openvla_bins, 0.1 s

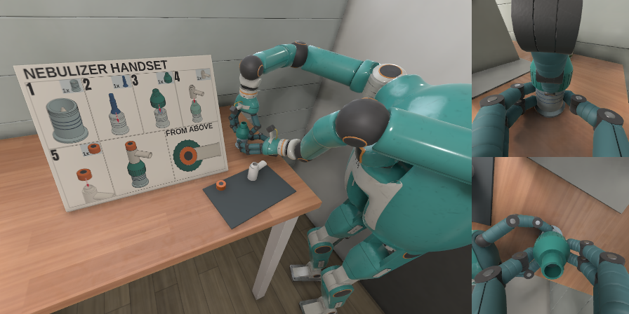R 30 -98 817, -7 74 66, -80 -44 41, 42, tips 0 -29 144, 12 31 146, -12 29 146. L 34 -62 840, -84 -18 51, 52 -53 67, 35, tips 0 26 144, 12 -26 146, -12 -26 146. Base. Camera 520, 7 -76 -65

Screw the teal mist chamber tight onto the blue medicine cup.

127 128 128 126 160 156 55 128 128 128 128 128 128 128 128 128 128 128 128 128 128 128 40 128 128 128 128 128 128 128 128 128 128 128 128
